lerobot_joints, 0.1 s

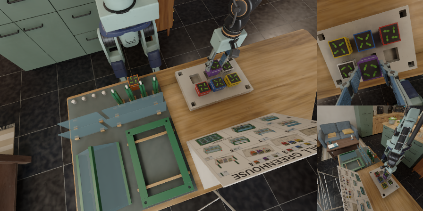R joints -49 39 -13 101 12 41 30, 418 321 106, 0 0 -100, 0 -100 0, 50. Torso joints 415. Base. Camera 749 -22 673, -37 7 -93, 30 95 -4
{"j1.pos": -49.2, "j2.pos": 39.1, "j3.pos": -12.6, "j4.pos": 101.3, "j5.pos": 12.0, "j6.pos": 40.9, "j7.pos": 30.4, "grip.pos": 36, "t1.pos": 415.2, "forward.pos": 0.0, "left.pos": 0.0, "turn_left.pos": 0.0}

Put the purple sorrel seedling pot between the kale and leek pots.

{"j1.pos": -48.9, "j2.pos": 39.2, "j3.pos": -12.4, "j4.pos": 101.7, "j5.pos": 12.2, "j6.pos": 40.2, "j7.pos": 30.1, "grip.pos": 29, "t1.pos": 415.3, "forward.pos": 0.0, "left.pos": -0.1, "turn_left.pos": 0.0}
